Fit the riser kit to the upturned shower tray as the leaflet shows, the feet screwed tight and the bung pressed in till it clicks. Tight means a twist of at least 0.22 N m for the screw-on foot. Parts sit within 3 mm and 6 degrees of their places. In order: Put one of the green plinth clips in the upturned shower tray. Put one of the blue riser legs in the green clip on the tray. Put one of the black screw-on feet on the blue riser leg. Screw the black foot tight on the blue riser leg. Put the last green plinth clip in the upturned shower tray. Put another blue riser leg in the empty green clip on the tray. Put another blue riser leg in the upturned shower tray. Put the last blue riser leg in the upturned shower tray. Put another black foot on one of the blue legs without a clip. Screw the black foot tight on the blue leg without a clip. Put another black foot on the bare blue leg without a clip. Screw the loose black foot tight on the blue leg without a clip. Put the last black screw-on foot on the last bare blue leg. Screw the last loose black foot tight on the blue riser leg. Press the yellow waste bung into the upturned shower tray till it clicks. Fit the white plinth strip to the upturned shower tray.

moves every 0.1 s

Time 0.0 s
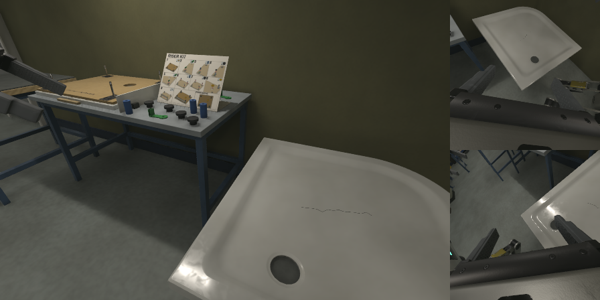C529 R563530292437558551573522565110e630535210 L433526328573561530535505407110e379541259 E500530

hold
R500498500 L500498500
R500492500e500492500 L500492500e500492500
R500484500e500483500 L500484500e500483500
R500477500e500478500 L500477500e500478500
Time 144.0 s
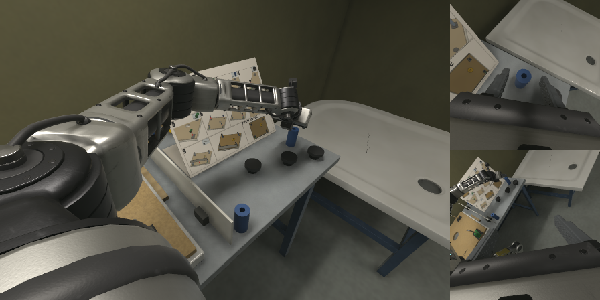C537 R593527221499558581596522485110e572532118 L561595406540566564585500448060e475542343 E550538

L504506505
L501503501
hold
hold
hold
L503512504501500500500
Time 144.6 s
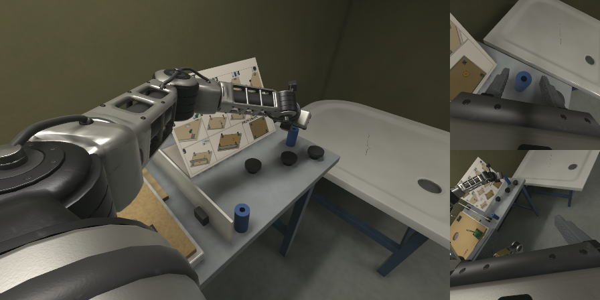C537 R593527221499558581596522485110e572532118 L562597408542565564584500445060e476542343 E550538

L506524509
L508530510
L507527509
L505520507
L503513504
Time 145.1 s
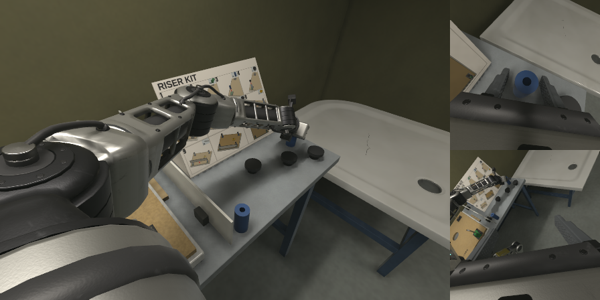C537 R593527221499558581596522485110e572532118 L566610412542564564584500445060e486550340 E550538

L501506502
hold
hold
hold
L500500500500500500460
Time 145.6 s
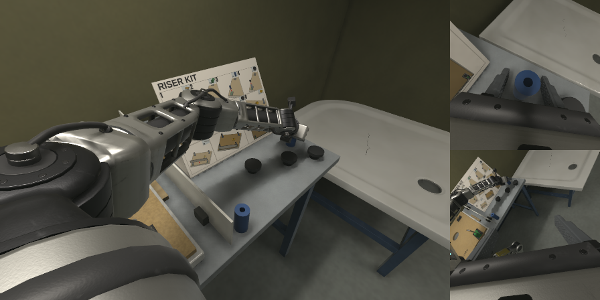C537 R593527221499558581596522485110e572532118 L566612413542564564584500445060e487551340 E550538

L500500500500500500460
L500500500500500500460
L500500500500500500490
L500500500500500500490
L500500500500500500490
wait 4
L501491500
L501479500
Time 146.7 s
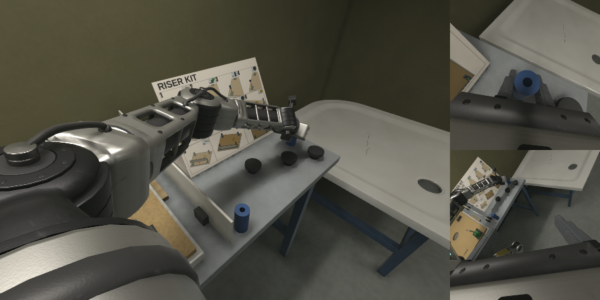C537 R593527221499558581596522485110e572532118 L566609413542564564584500445035e486550340 E550538

L500464500
L500454500e490475507
L499447500
L500445500
L500446499
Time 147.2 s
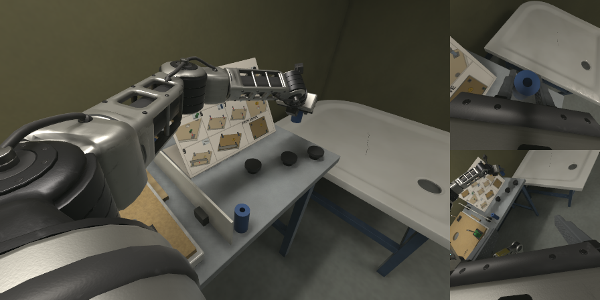C537 R593527221499558581596522485110e572532118 L566583413542564564584500445035e481538343 E550538

L499447498
L497452494500499500500
L495458488500497500500
L492466480500496500500
L490473474500495500500e484484500
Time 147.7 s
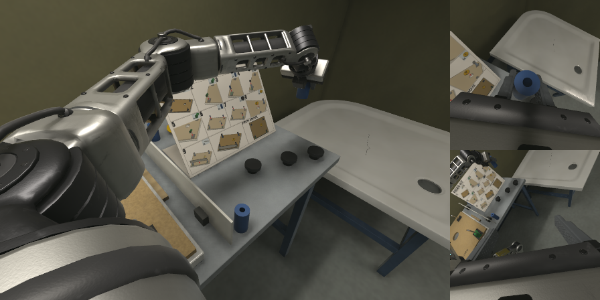C537 R593527221499558581596522485110e572532118 L563560406539564566586500449035e475529344 E550538

L486482467500494500500
L483490460500493501500
L481496454500492501500
L480499450499491500500
L480501449499490500500
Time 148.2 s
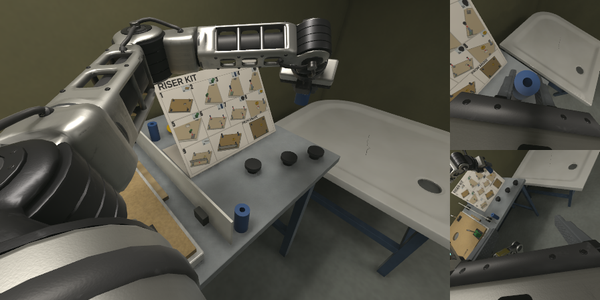C537 R593527221499558581596522485110e572532118 L553555382529564571592500462035e466524343 E550538

L479501449499490500500e497494499
L479501448500490500500
L479501448500490501500
L480502448499490501500
L480502448499491500500e517492498
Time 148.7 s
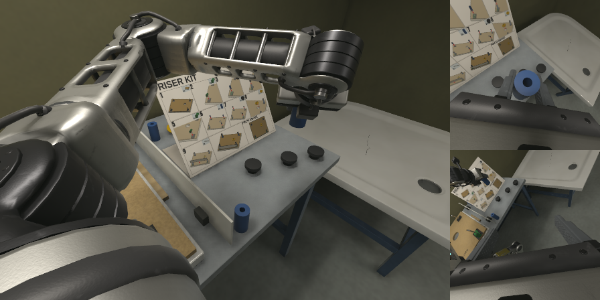C537 R593527221499558581596522485110e572532118 L542555354516564575598500479035e467522343 E550538

L479502448499491500500e520481495
L480501450499491501500e524473492
L484501460499492501500e523474491
L489501473500494501500e518480492
L494501486e510489495
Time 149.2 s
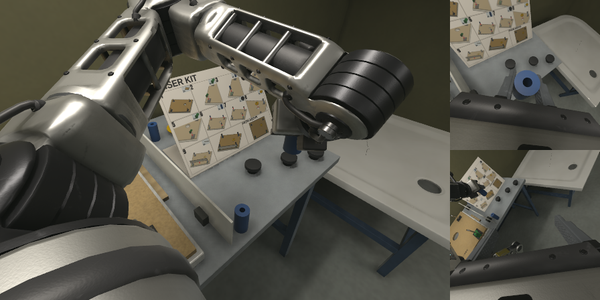C537 R593527221499558581596522485110e572532118 L534555334507564577600500491035e478511340 E550538

L498501495
hold
hold
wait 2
B497500500
B489500501
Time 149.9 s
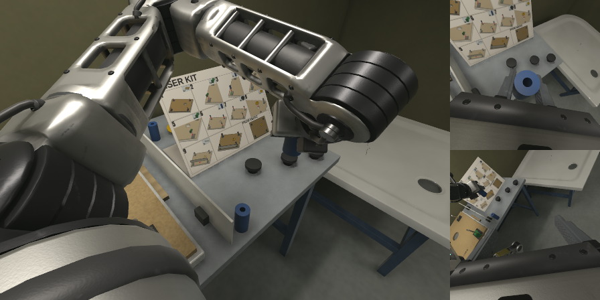C537 R593527221499558581596522485110e572532118 L534556332506564577600501492035e479510339 E550538

B479500501
B468500502
B458500503
B449500503
B442500503
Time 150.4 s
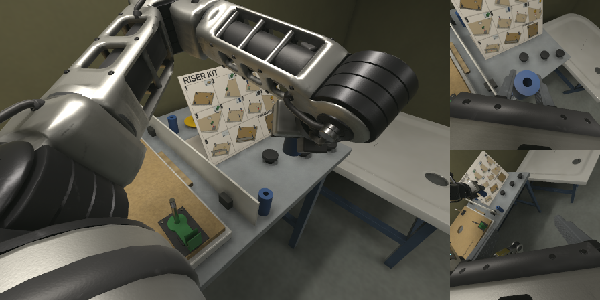C537 R593527221499558581596522485110e572532118 L534556332506564577600501492035e478510339 E550538

B438500504
B436499505
B435499504
B435500504
B438500504
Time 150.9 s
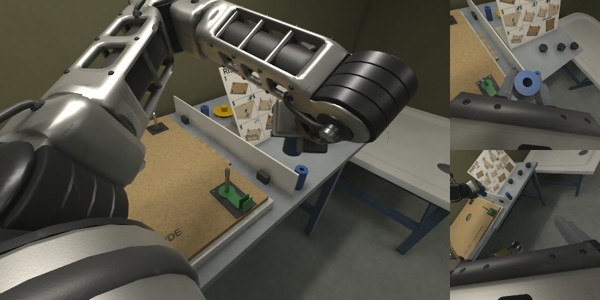C537 R593527221499558581596522485110e574532120 L534556332506564577600501492035e482510342 E550538

B443500504
B450500503
B458500502
B467500502
B478500502
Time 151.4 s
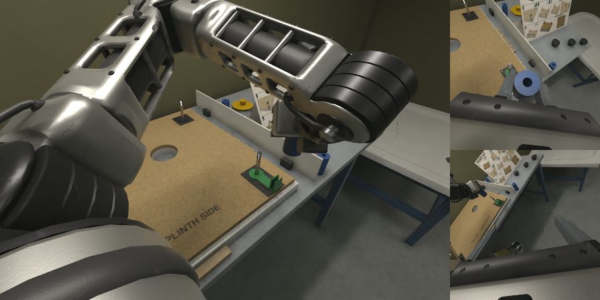C537 R593527221499558581596522485110e573532119 L534555332506564577600500492035e480510340 E550538

B489500501
hold
hold
hold
hold
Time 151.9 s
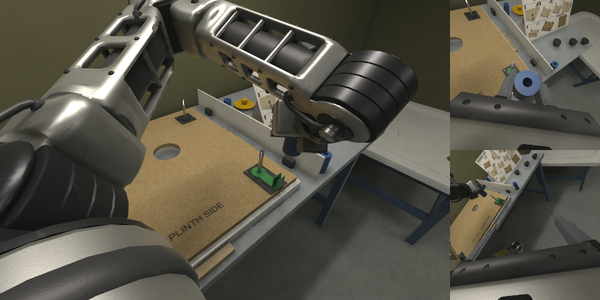C537 R593527221499558581596522485110e572532118 L534556332506564577600501492035e479510339 E550538

L500503500
L502518499e506499499
L504534497e513496497
L505541497500501499500e517497495
L504539497e518498495
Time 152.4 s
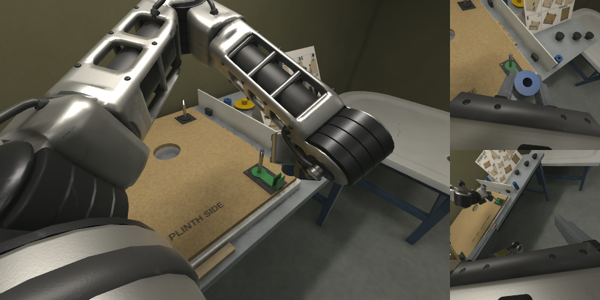C537 R593527221499558581596522485110e572532118 L535570332507564577600500491035e484509338 E550538

L502524498e512499497
hold
hold
hold
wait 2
L501499501
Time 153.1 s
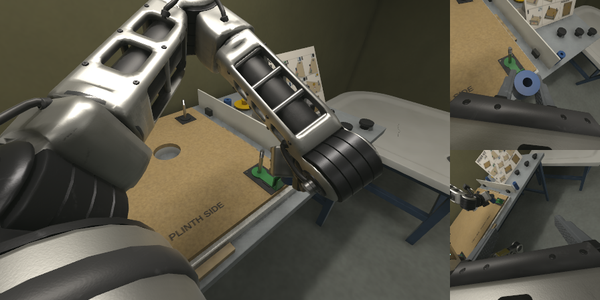C537 R593527221499558581596522485110e572532118 L536574331507564577600500491035e487509337 E550538

hold
hold
hold
L497501510
L493501521
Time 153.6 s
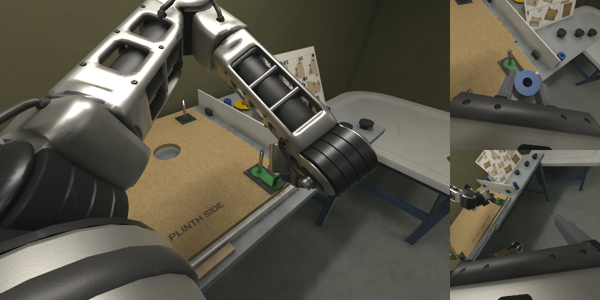C537 R593527221499558581596522485110e572532118 L535574335507564577600500491035e485509338 E550538

L488501535
L486501546
L485501551
L485502548
L488506536e470516502
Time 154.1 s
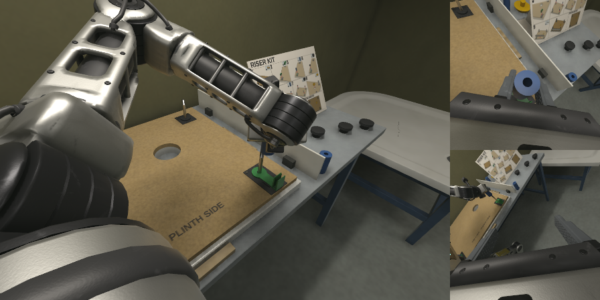C537 R593527221499558581596522485110e572532118 L527575359507564576600500491035e462514341 E550538

L493510522e481518503
L497511510e494515502
L500510503e499510502
L500507500
L500505500
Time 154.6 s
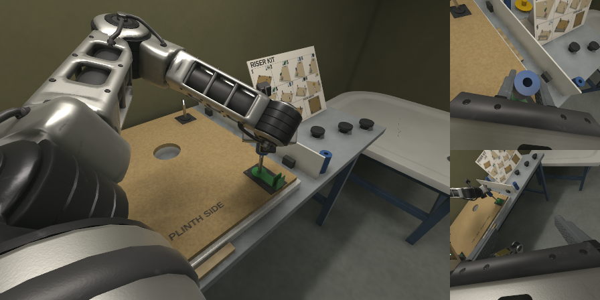C537 R593527221499558581596522485110e572532118 L526580363507564576600500491035e458521342 E550538

hold
L500501500
hold
hold
L500507500
L500516500
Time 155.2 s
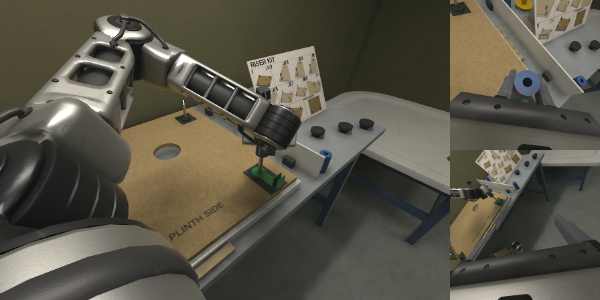C537 R593527221499558581596522485110e572532118 L526583363507564576600500491035e458522342 E550538

L500527500
L500533500
L500532500
L500526500
L500516500
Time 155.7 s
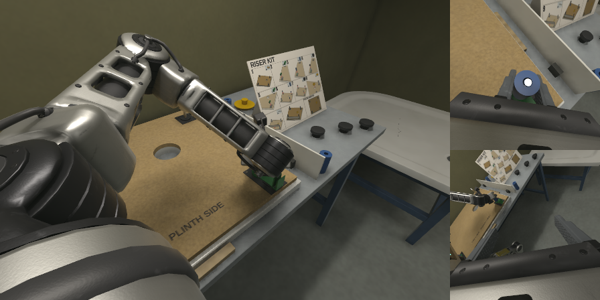C537 R593527221499558581596522485110e572532118 L526598362507564577600500491035e463528344 E550538

L500508500e505500500
L500503500
hold
hold
L500500500
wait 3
L500500500500500500525
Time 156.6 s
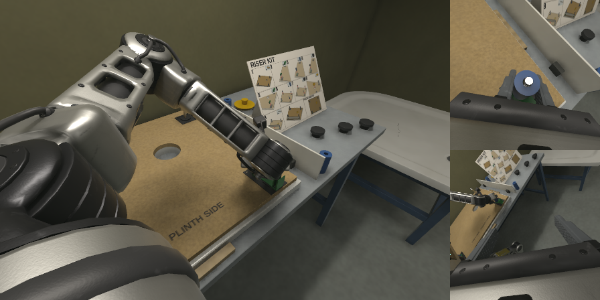C537 R593527221499558581596522485110e572532118 L526599362507564577600500491035e464528344 E550538

hold
hold
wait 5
L499501500
hold
hold
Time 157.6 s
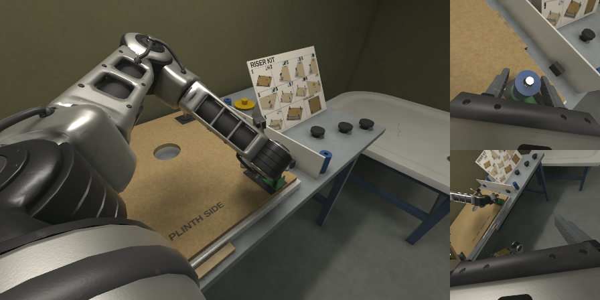C537 R593527221499558581596522485110e572532118 L526599362507564577600500491060e464528344 E550538

hold
L499493492
L499484484
L499471479
L499461478
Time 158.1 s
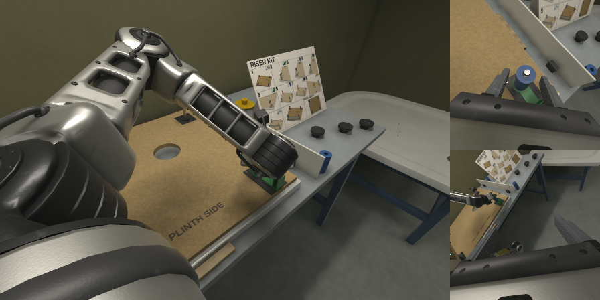C537 R593527221499558581596522485110e572532118 L525590355507564577600500491060e463526344 E550538

L499454483e494479497
L501452490499501501500e493476495
L504463495496504503500
L507478498493508504500
L510491498491510505500
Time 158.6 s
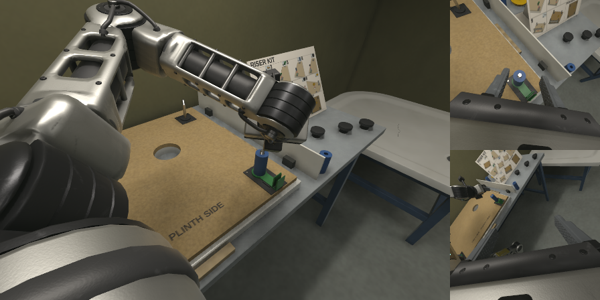C537 R593527221499558581596522485110e572532118 L528571351510570571598503482060e458517341 E550538

L511499497489512506500
L511503496488513506500
L510502496488514506500
L510502496488514506500
L511502495488513506500
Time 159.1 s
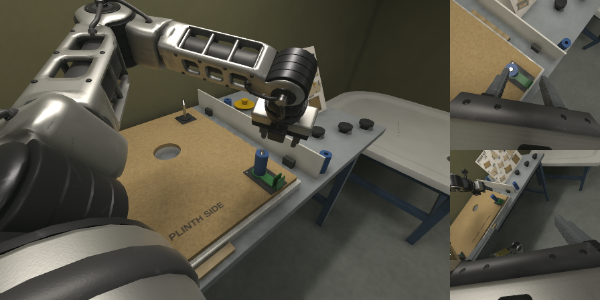C537 R593527221499558581596522485110e572532118 L533572349516585550590507457060e455517341 E550538

L510502495488513506500
L510501495488513506500
L509501495488513506500
L509502495488514507500
L509501495488514507500
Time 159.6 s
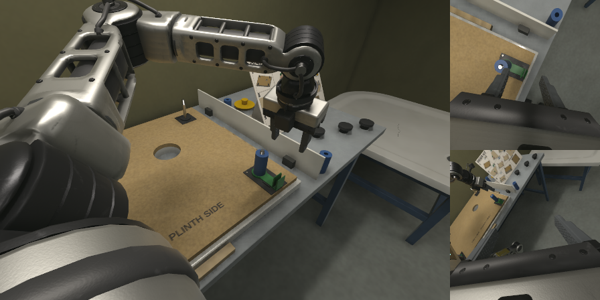C537 R593527221499558581596522485110e572532118 L539573346515596524576505435060e458516341 E550538

L509501495488513506500
L507501496490511505500
L505501497493508504500
L503500499496504502500
hold
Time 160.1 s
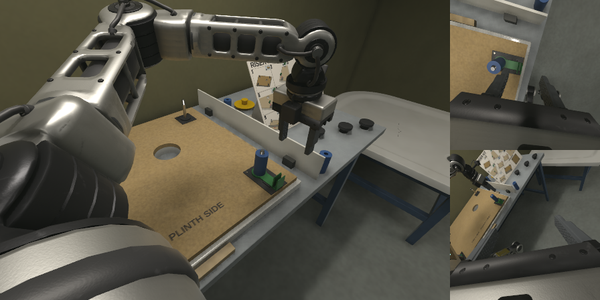C537 R593527221499558581596522485110e572532118 L542573345510599508565500424060e464517342 E550538

hold
B501500500
B508500498
B521500496
L501501501 B536500493
B548500490
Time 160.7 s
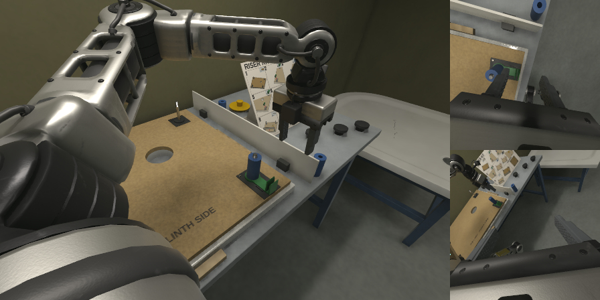C537 R593527221499558581596522485110e573532119 L542573345511599509565500424060e467517344 E550538

B555499489
B558499489
B556499489
B549500490
B539500492
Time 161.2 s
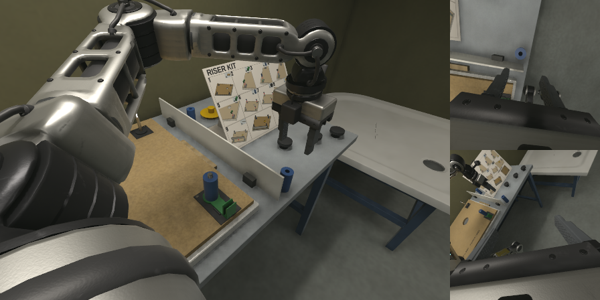C537 R593527221499558581596522485110e571532117 L541574344510599509565500424060e463517342 E550538

B526500494
B511500497
hold
hold
hold
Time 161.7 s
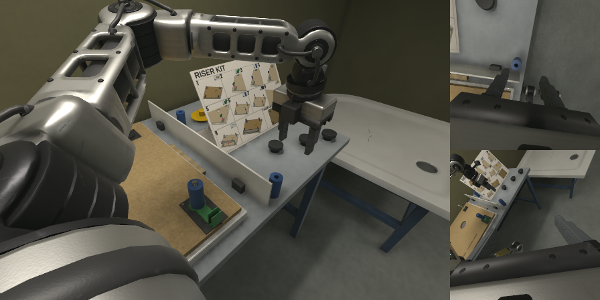C537 R593527221499558581596522485110e572532118 L542573345510599509565500424060e464517342 E550538

hold
hold
hold
L496513501500499500500
L492528503500498500500
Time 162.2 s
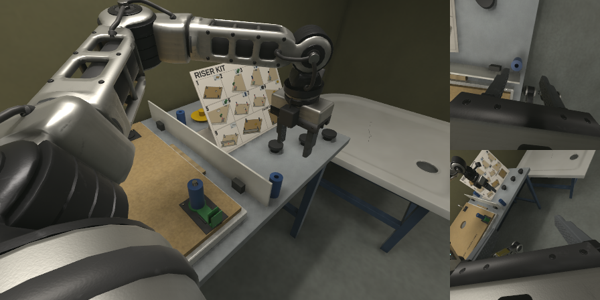C537 R593527221499558581596522485110e572532118 L541575345510599509565500424060e463518342 E550538

L488541505500497500500
L487547505500497500500
L490542503500498500500
L495531502
L499516501500499499500
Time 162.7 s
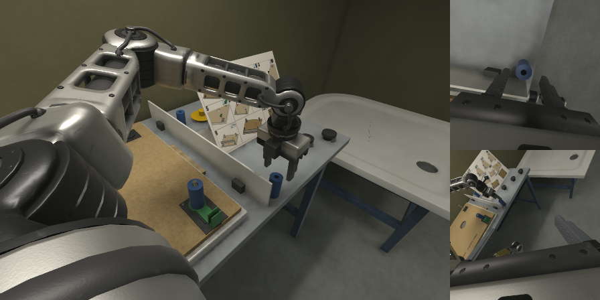C537 R593527221499558581596522485110e572532118 L536598347510599509568500427060e460526343 E550538

hold
hold
hold
hold
L500515502501500501500e504502501
L500528504e509505501
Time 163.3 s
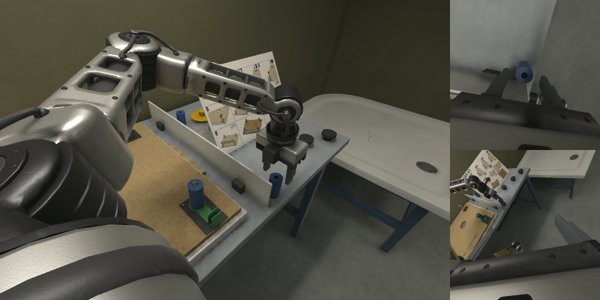C537 R593528221499558581596522485110e571532118 L536603347509599510569501428060e461528344 E550538

L501528503
L502518501
L501508500
hold
hold
L500500500500500500460
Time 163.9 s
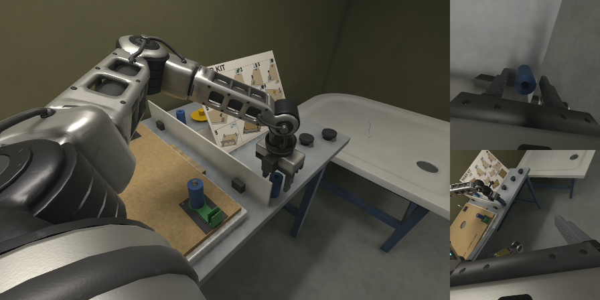C537 R593527221499558581596522485110e572532118 L536609348510599510569501428060e463529344 E550538

L500500500500500500460
L500500500500500500460
L500500500500500500490
L500500500500500500490
L500500500500500500490
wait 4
L500491500
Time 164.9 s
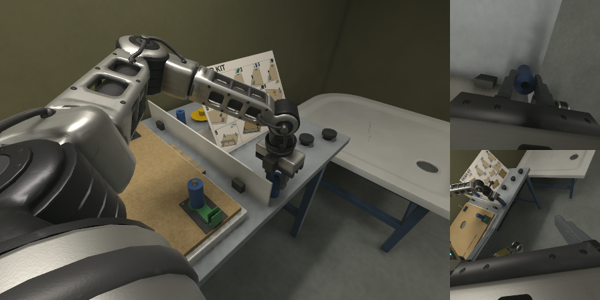C537 R593527221499558581596522485110e572532118 L536608348509599510569501428035e463529344 E550538

L500479500
L500464500
L499454500
L500449500
L498449501
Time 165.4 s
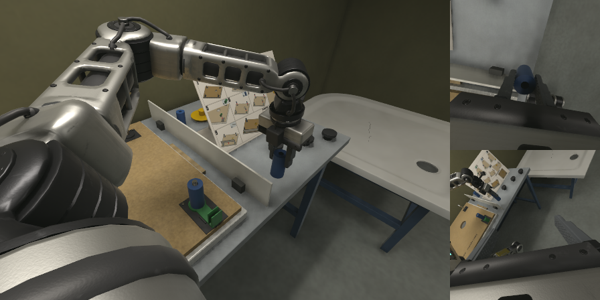C537 R593527221499558581596522485110e572532118 L536586348510599510569500427035e459523343 E550538

L492456507500499500500e489484496
L484466514500497500500
L474479523500496500500
L466490530500495500500
L461496535500494500500
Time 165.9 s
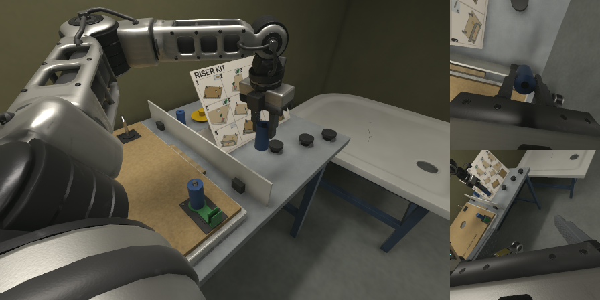C537 R593527221499558581596522485110e572532118 L525573357510599511573500431035e448521340 E550538

L459498536500494500500
L458499536500494501500
L458500535500493501500
L457500533501493500500
L456499531501494500500
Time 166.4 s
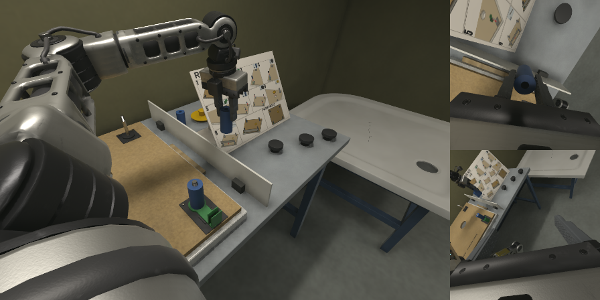C537 R593527221499558581596522485110e572532118 L499573378508599512581500442035e434527336 E550538

L455499527500494500500
L454499525500494500500
L452499522500494500500
L451499519500494501500
L450499517500494501500
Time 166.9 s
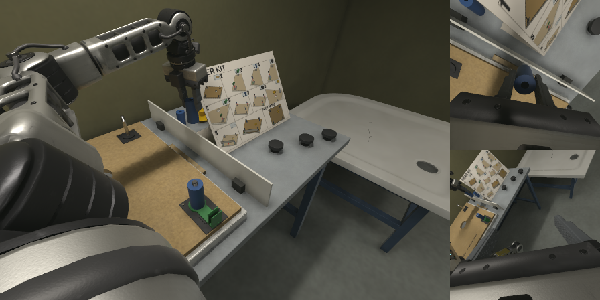C537 R593527221499558581596522485110e572532118 L473572390507599512587500451035e424532330 E550538

L449499514501495500500
L448499511501495500500
L446499509500494501500e488512488
L446499507500494501500e489511489
L446500506500494500500e491512490
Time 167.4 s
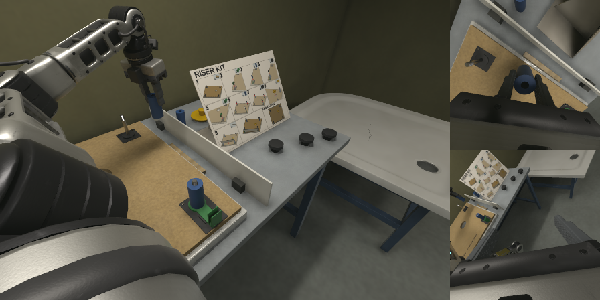C537 R593527221499558581596522485110e572532118 L444571395506599513592500461035e417538324 E550538

L446500505500495500500e493508493
L445500506500495500500
L445499506500494501500
L448499505500494501500
L459499505500496501500
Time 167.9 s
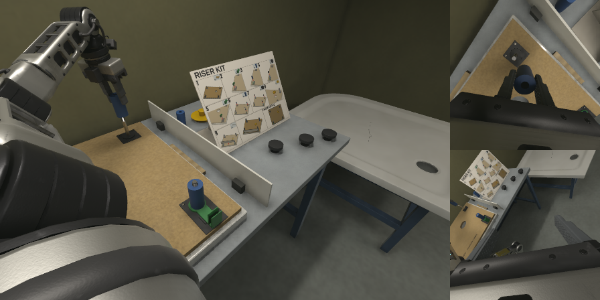C537 R593527221499558581596522485110e572532118 L415572397505599513595499470035e414540321 E550538

L472499504500497501500
L486499502
hold
L500499501
hold
hold
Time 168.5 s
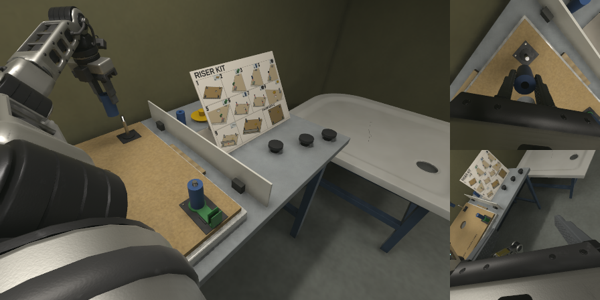C537 R593527221499558581596522485110e572532118 L409572398504599513596500472035e415539322 E550538

L504500509501500500500
L507501517
L507506517
L504510513
L502511507
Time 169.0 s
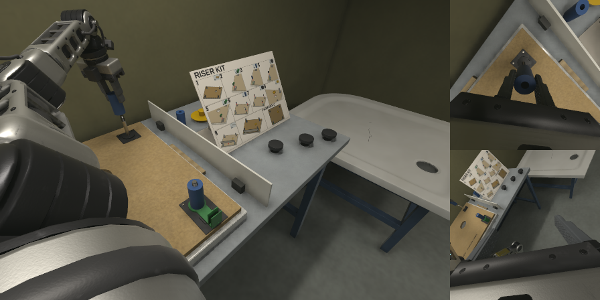C537 R593527221499558581596522485110e572532118 L412574404504599514596500472035e420534327 E550538

L501510502
L500507500
L500504499
L500502500
hold
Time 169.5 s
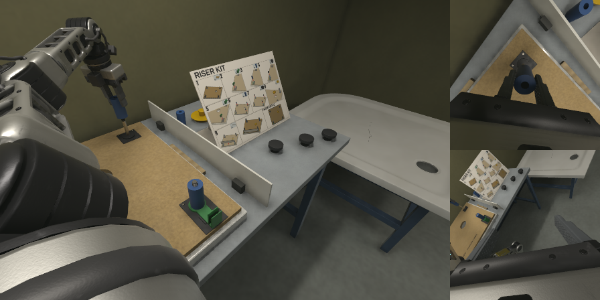C537 R593527221499558581596522485110e572532118 L412578405504599514596500472035e420535327 E550538

hold
L500507500
L500516500
L500527500
L500533500
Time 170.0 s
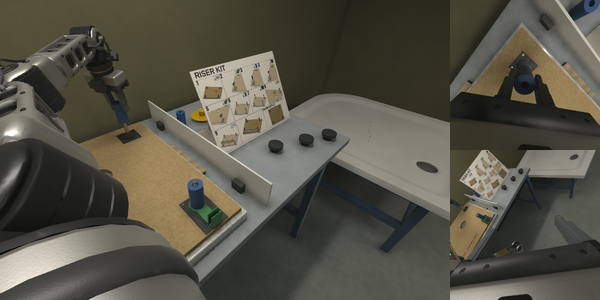C537 R593527221499558581596522485110e572532118 L412584405504599514596500472035e419536326 E550538

L499533500
L500525500
L500515499
L500508500
hold
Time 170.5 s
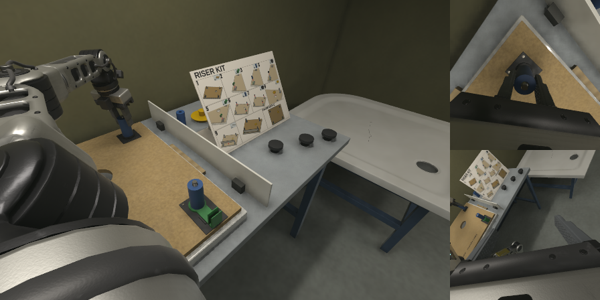C537 R593527221499558581596522485110e572532118 L412596405504599514596500472035e419537326 E550538

hold
hold
hold
L500500500500500500525
hold
hold
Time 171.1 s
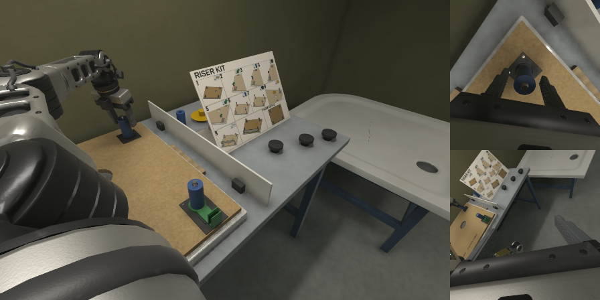C537 R593527221499558581596522485110e572532118 L412596405504599514596500472060e419537326 E550538

hold
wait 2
L500484497
L499468495
L498460495e497502496
L498461496e501501499
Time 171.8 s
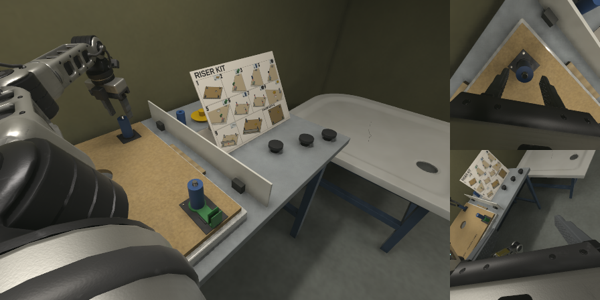C537 R593527221499558581596522485110e572532118 L412585404504599514596500472060e417537324 E550538

L499475497
L500491499
hold
hold
hold
